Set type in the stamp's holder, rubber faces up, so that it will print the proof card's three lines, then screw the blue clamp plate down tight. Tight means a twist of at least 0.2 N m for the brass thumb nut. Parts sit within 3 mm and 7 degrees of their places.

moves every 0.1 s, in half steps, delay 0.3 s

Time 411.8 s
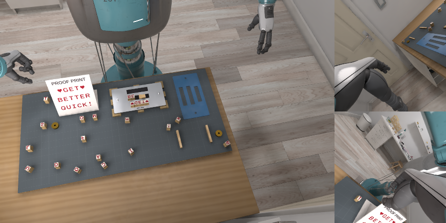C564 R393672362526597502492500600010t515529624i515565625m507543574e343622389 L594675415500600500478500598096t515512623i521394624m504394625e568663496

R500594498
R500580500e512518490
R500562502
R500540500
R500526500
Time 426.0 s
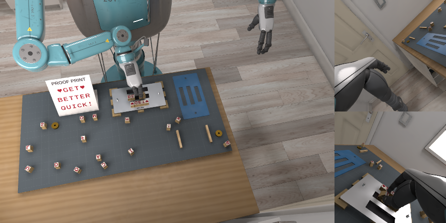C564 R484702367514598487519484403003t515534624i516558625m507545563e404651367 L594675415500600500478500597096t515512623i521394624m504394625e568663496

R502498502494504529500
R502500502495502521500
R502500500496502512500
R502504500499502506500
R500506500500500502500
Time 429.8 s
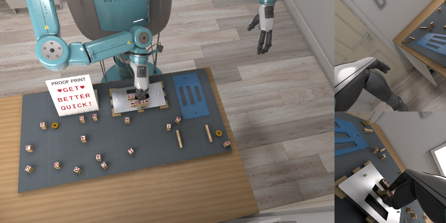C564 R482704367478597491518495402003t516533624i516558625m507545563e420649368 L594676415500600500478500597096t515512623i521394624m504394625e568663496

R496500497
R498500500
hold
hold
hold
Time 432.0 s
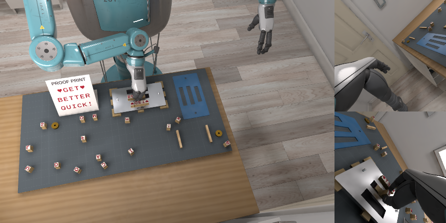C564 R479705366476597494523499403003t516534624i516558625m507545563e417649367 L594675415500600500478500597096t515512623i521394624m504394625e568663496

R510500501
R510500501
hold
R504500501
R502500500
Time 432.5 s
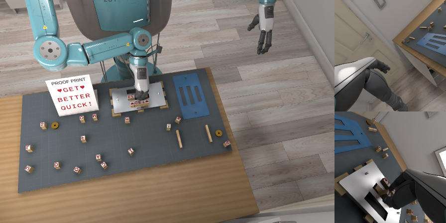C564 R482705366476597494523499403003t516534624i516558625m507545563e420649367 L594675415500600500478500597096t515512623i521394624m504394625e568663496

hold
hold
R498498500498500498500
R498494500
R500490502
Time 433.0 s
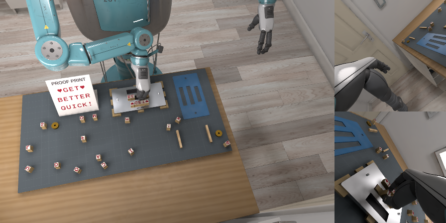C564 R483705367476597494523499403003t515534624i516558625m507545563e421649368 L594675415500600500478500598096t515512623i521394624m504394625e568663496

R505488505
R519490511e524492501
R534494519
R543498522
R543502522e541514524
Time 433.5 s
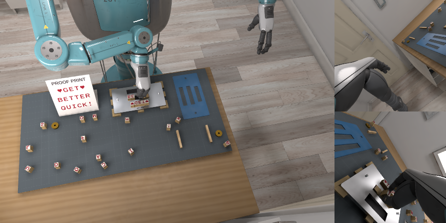C564 R483703367477597493523499403003t515534624i516558625m507545563e420649368 L594675415500600500478500597096t515512623i521394624m504394625e568663496

R536508517e531520525
R524510514e521522521
R513512508e508520515
R508510503e500518512
R502508500498498500500e497516510
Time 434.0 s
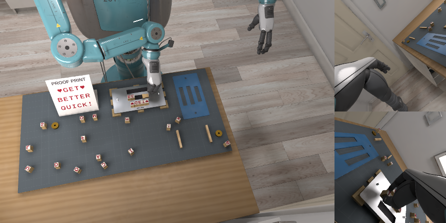C564 R493704372477597493523499403003t515534624i516558625m507545563e430651372 L594675415500600500478500598096t515512623i521394624m504394625e568663496

R500504500e495514507
hold
hold
Rt501509498i501491497
Rt500503499i500497499
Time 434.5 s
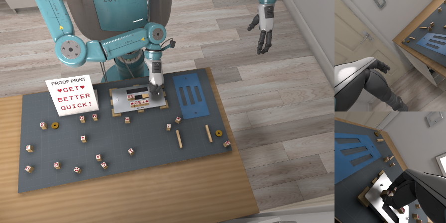C564 R495705373477597492523498403003t515534624i516558625m507545563e431655375 L594675415500600500478500598096t515512623i521394624m504394625e568663496

Rt500499500i500501500
Rt500499500i500501500
Rt500498500i500502500
Rt500498500i500502500
Ri500503500
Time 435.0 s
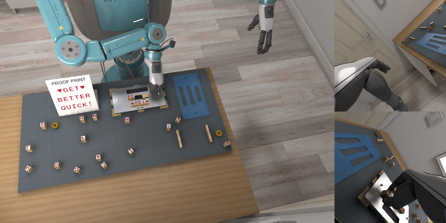C564 R494705373477597492523498403005t515532624i516560625m507545563e431655375 L594676415500600500478500597096t515512623i521394624m504394625e568663496

Ri500502500
Ri499503500m500499503
Rm500499507
R500498500502500498500m500500505
R500496500503502492500t500499501m500500503
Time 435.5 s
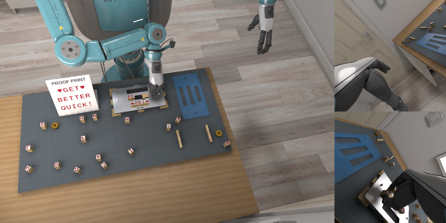C564 R494706373477597492523498403009t515530624i516563625m507545563e431655375 L594676415500600500478500597096t515512623i521394624m504394625e568663496

R500494500504502486500m499500502
R498494500507502479500
R498492500508502475500m500500502
R498494500507500477500m500500502
R498496502507500481500m500500502
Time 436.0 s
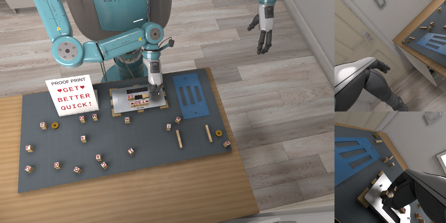C564 R495705373484599495522499403010t515529625i515565625m506543569e429656375 L594676415500600500478500598096t515512623i521394624m504394625e568663496

R500498500504500488500m500500502
Rm500500502
R500500500m500500502
hold
hold
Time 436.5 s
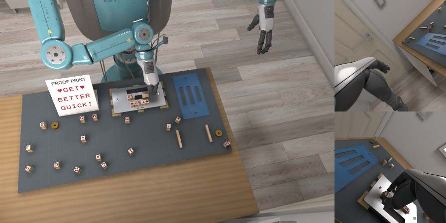C564 R495703373500600500522500402010t515529625i515565625m506543572e420658373 L594675415500600500478500597096t515512623i521394624m504394625e568663496

Rt500506500i500495500
hold
Ri500494500
Rt501505499i501496499
R500496500t501509497i501492497m500500498
R500492500t501511496i502490496m500500497
R500482500t500509497i501492497m500500497
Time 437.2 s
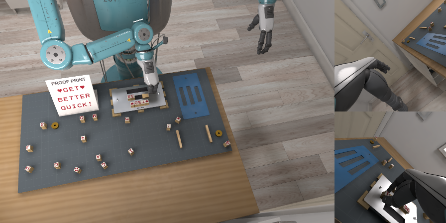C564 R495703373500600500522500402004t515533625i515561626m506543574e420658373 L594676415500600500478500597096t515512623i521394624m504394625e568663496

R500474500t501511497i502489497m500500497
R489472494496500499500t501512496i502488496m500500497
R469478488492500499500m500500497e472486484
R449490478488500498500m500500497e450488483
R435502474484500496500m500500497e435494487
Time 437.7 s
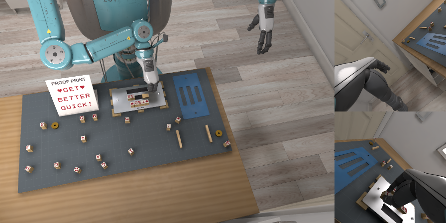C564 R495700373500600500522500402002t515535624i516560625m507543571e420657373 L594675415500600500478500597096t515512623i521394624m504394625e568663496

R443512476484500496500
R464522485490500499500t502513496m500500497
R483524493496500499500
R494518497
R498510500m500501498
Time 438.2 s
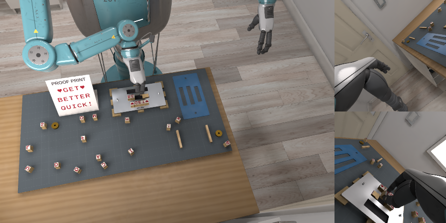C564 R483698368503599489522489403002t515535624i516560625m507543566e408655369 L594676415500600500478500598096t515512623i521394624m504394625e568663496

R500504500
hold
hold
hold
hold
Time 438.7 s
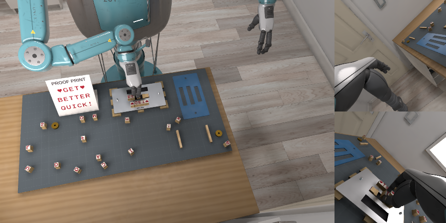C564 R480702367503599487522487403002t515535624i516560625m507545563e405657370 L594675415500600500478500597096t515512623i521394624m504394625e568663496

R498502500500502500500
R496506499500504500500
R494508499498504500500
R496508501
R498506502
R498504502504500503500
R498504502508500503500
R498504498512500504500
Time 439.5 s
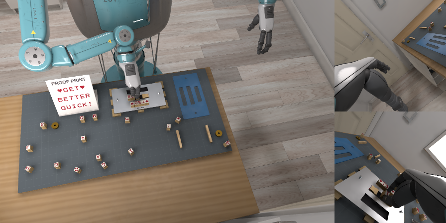C564 R479703367503599486519486403002t515535624i516560625m507545562e405658371 L594675415500600500478500597096t515512623i521394624m504394625e568663496

R501506496516500502500
R499508494516500502500
R499508496512500502500
R499506496506500501500
R498504498504500501500
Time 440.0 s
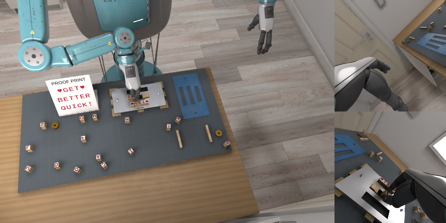C564 R479705367501600494520494402002t515535624i516560625m507545562e404657371 L594675415500600500478500597096t515512623i521394624m504394625e568663496

Re501494496
hold
hold
hold
Li499500500m500504500
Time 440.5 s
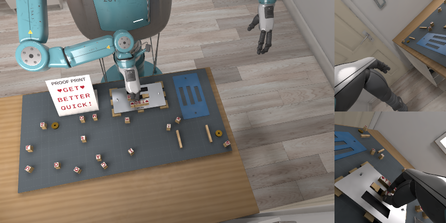C564 R479706366500600501520501402002t515535624i516560625m507545562e403657370 L594676415500600500478500597096t515512623i521394624m504394625e568663496

Li498500500m500524497
Li496500500m501550480
Li495500500m502555456
Lm502535457
Lm501513473
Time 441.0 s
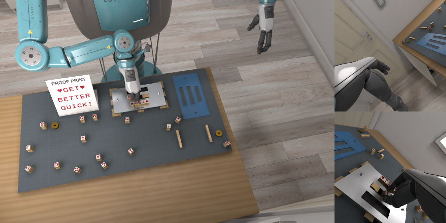C564 R479706366500600500520501402002t515535624i516560625m507545562e403657370 L594676415500600500478500597095t515512623i520394624m504410624e568663496

hold
Lm500501494
Rt501510497i501489497 Lt500499501i500503501m500500496
Rt501504499i501496499 Lt500493501i500508501
Rt500499500i500501500 L500498500t500489502i500513501
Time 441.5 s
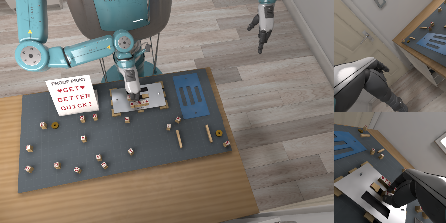C564 R479706366500600500520501402002t515535624i516560625m507545562e403657370 L594675415500600500478500597071t515512623i515396624m506456578e568663496

R500498500t500499500 L500496500t500487501
R500496500t500498500i500502500 Lt500489500
R500490500t500498500i500502500 L489502494500500502500i500506499
R500484500t500497500i500503500 L471510488499500506500t500496498i500510499
R498470498t500497500i500502500m500500502 L443516476496498514500t500492500i500511500
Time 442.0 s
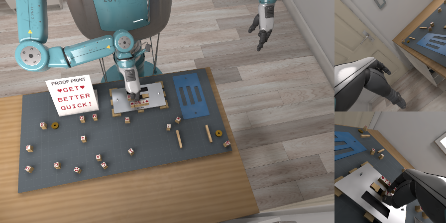C564 R479706366500600501520501402005t515533624i516562625m507545562e403657370 L594675415500600500478500597051t515500626i516410626m506456575e568663496

R496454497m500499506 L416520464495496520500t500487500i500511500
R481448489500496500500t500498500m500498507 L401522455495496523500t500488500i500512500
R461452478500492500500i499500500m500500503 L394524450494496525500t500490500i500512500
R437456463500486500500m499500506e417456486 L392524450492496525500t500491500i500505500
R418462450500480500500e390446494 L390524452492496525500t500491500i500505500
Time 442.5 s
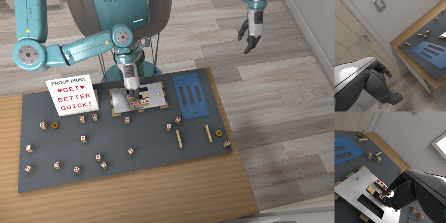C564 R478698366500600500520500402009t515530624i516565626m507544566e403654369 L580679408489599498476500597032t515487624i516424626m506456575e566666494

R407464444500478500500e373442510 L390526452492496525500t500501500
R403464444502478500500 L392526450492496525500t501492498i501514497m500500498e451546465
R403462442502480500500m500501501 L394526450492496525500t500497500i500501500m500500499
R405462442500480500500 L392526452492496525500t500496500i499498500m500500501
R405464444500478500500 L389524454490496525500i499497500m500500501
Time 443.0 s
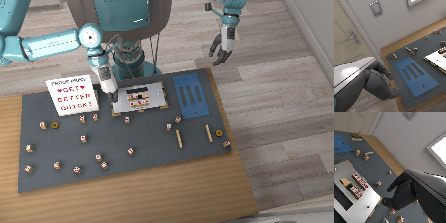C564 R459687354500600500535500406010t515529624i515565626m506543573e380643367 L550685395468594491472500596017t515477624i516434626m506456574e560674487

R403464442500478500500 L389524454490496525500t499499500i499498500
R405464444500478500500 L391526454490496525500
R411464447500480498500 L392526452492496525500t500499500i500498501e432522480
R431472458500484500500 L392526452492496525500e458512482
R454482471500490500500 L396528453491496523500e486506482
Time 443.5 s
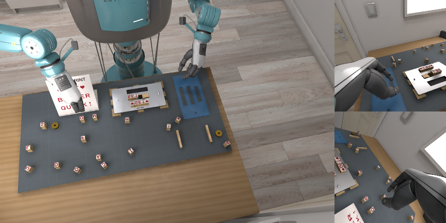C564 R433678339500600500553500415011t515529624i515565626m506544574e352629380 L521691382448584483469500595011t515473624i515437625m506456574e543685478

R478492485500494500500 L414534463491496519500e494504489
R491498495 L437538473494496515500e501502492
R498500500 L464532485497498510500e505500497
L487524494
L500514500
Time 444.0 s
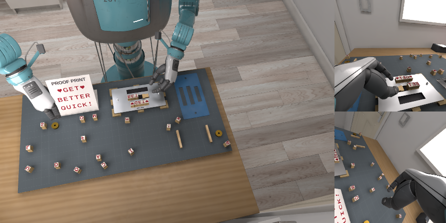C564 R420672331500600500562500421011t515529624i515565626m506544574e344623389 L494699371433570476466500594011t515472624i515435626m506456574e533689473

hold
hold
hold
L500500500
hold
hold
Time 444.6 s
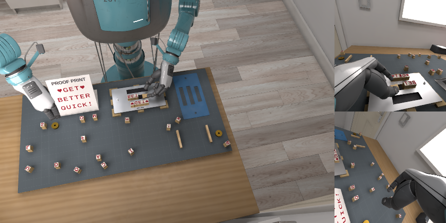C564 R420672331500600500561500421011t515529624i515565626m506544574e344623389 L491703369431568475465500594011t515472624i515435626m506456574e533689473

L498502500
L496504499
L496508499
L498512498
L500512498
L500510500
L500510500
L500508500
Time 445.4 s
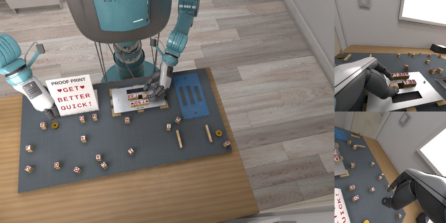C564 R420672331500600500561500421011t515529624i515565626m506544574e344623389 L490705369431568475465500594011t515472624i515435626m506456574e533689473

L500506500
L500504500
L500504500
hold
L500502500
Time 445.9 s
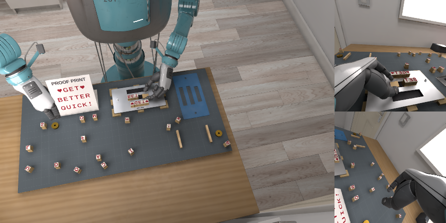C564 R420672331500600500561500421011t515529624i515565626m506544574e344623389 L490707369431568475465500594011t515472624i515435626m506456574e533689474

L500502500
hold
L500504500
Li499499500
L500500500
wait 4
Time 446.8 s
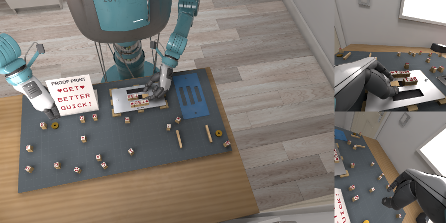C564 R420672331500600500561500421011t515529624i515565626m506544574e344623389 L490707369431568474465500594011t515472624i515435625m506456574e533689474

hold
L500502500498500500500t500499500i499500500
L500502500496500499500t500495500i500505500
L500502500496500499500
Lt500501500i501506500
Lt500496499i500503499
L500502498t501492498i501505498m500500497
hold
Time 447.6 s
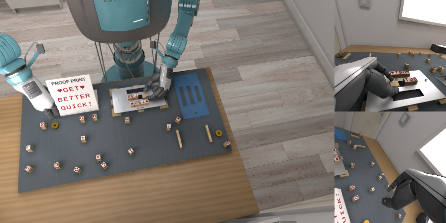C564 R420672331500600500561500421011t515529624i515565626m506544574e344623389 L490707369431568473465502594009t515471625i515438626m506456574e533689474

Lt501491498m500500497
Li500503499m500500497
Lm500500497
Lm500500497
Lm500500497
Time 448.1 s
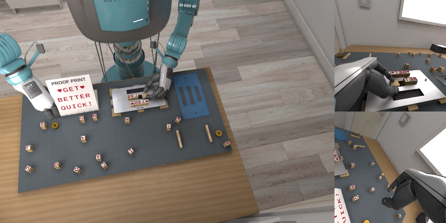C564 R420672331500600500561500421011t515529624i515565626m506544574e344623389 L490707369431568473465502594007t515471625i516443624m506456572e533689475

L500500500m500500497
Lm500500497
Lm500500497
Lt501492498m500500497
hold
Lm500499498
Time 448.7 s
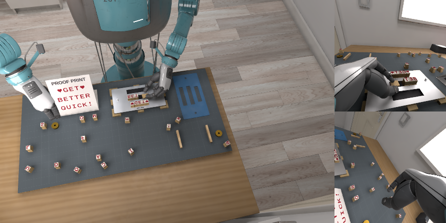C564 R420672331500600500561500421011t515529624i515565626m506544574e344623389 L490707369432568473465502594006t515471625i516444624m506456566e533689475

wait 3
L500498498504500501500t501494499i500499500
L500496498506500501500t501493498i500501499m500500501
Lt501492498i500502499
L500496498502500502500
L500498498m500500499
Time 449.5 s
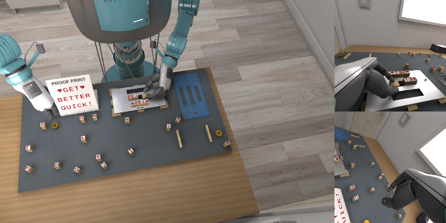C564 R420672331500600500561500421011t515529624i515565626m506544574e344623389 L490707369431568474465501594006t515470624i516443624m506455563e533689474

Lm500500499
L500502500
hold
hold
hold
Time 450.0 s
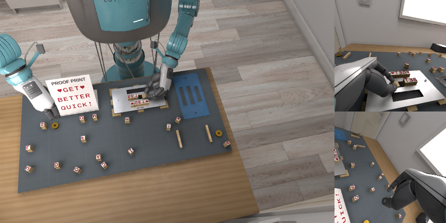C564 R420672331500600500561500421011t515529624i515565626m506544574e344623389 L490707369431568475465499594000t516463623i516444623m506455563e533689473

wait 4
L500502502498500498500t500499499i500503499
L500502502496500497500t501495498i501506498m500500501
Lt500494498i501507498
hold
Lt500497499
Li501507497m500500499
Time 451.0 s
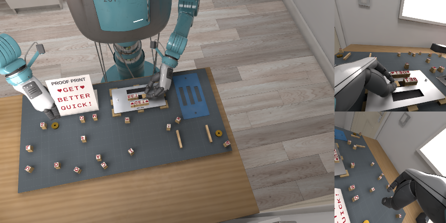C564 R420672331500600500561500421011t515529624i515565626m506544574e344623389 L490707369431568474465501594000t516460621i516444623m506455563e533689474

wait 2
L500502498500506500500
L501502496500512500500
L501502496500514500500
L501500496500512500500t499501500i500502499
Lt499504501i500498500
L500498500i500498501m500500501
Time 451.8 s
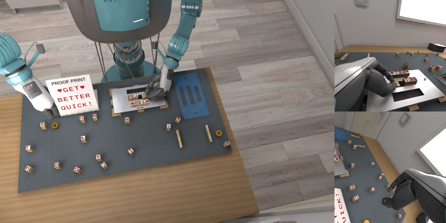C564 R420672331500600500561500421011t515529624i515565626m506544574e344623389 L490707368430568477470501596000t516460622i517445623m507455562e536689472

L500494500t499501501i500499501
L500490500t500499500i500502500
L500488500t500496499i500505499
L500492500t499502502i499497502m500502511
Lt499501502i499498502
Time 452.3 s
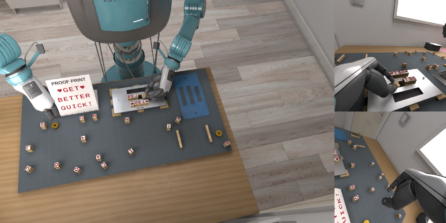C564 R420672331500600500561500421011t515529624i515565626m506544574e344623389 L490706368429568480474501597000t516463623i517444624m507455563e539688470

Li500500502
Lt500496500i501504500
Lt500495500i501505500
L500496500t500504500i499495500
L500486500t500511500i499488499
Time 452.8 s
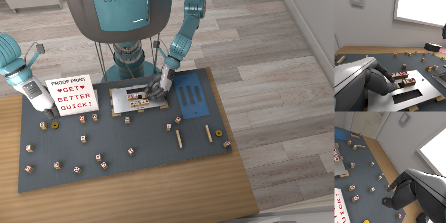C564 R420672331500600500561500421011t515529624i515565626m506544574e344623389 L490705368429568480474501597000t515463624i516444626m507457574e539688470

L500480500500500498500t500515500i499485499
L500484500504500488500
L498490500507498477500
L496492499512498461500
L496492499515498450500e474508440
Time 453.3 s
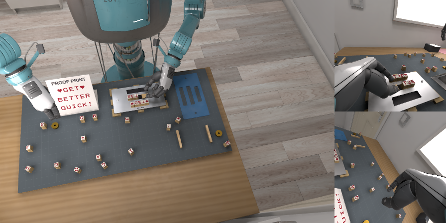C564 R420672331500600500561500421011t515529624i515565626m506544574e344623389 L491702368430569481474501597011t515472624i516435625m507457574e539688469

L494490499518498444500e498500415
L494490499518496442500e513490397
L496490499518496442500e512482389
L498492500516496448500e494480402
L498496500512498459500e484486431
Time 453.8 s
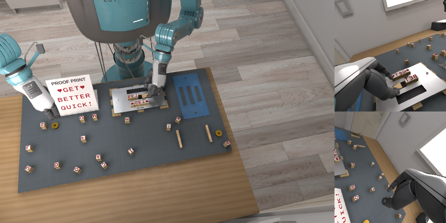C564 R420672331500600500561500421011t515529624i515565626m506544574e344623389 L491701368464593490473500596017t515476624i516431625m507457574e535690457

L498498502510500473500
L498498502506500487500
hold
hold
hold
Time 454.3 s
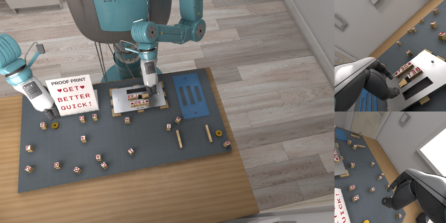C564 R420672331500600500561500421011t515529624i515565626m506544574e344623389 L491700369500600500470500595017t515476624i516431625m507457574e534686436

Lt500502501i499496501
Lt500511502i499486502
Lt500523501i499477501
Lt500528499i500471498
Lt500526497i501477497
Li501486497
